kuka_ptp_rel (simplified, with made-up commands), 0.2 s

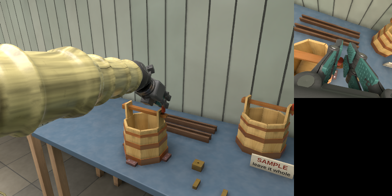R joints 148 67 29 122 70 30 43, 753 -342 258, 74 29 -61, 36 -93 0, 13. Torso joints 592. Camera 274 -903 563, 54 75 -37, 80 -59 -3

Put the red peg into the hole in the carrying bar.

PTP_REL {A1 -0.47, A2 0.06, A3 0.02, A4 0.04, A5 -0.78, A6 -0.20, A7 0.51}
GRIP(0.0)
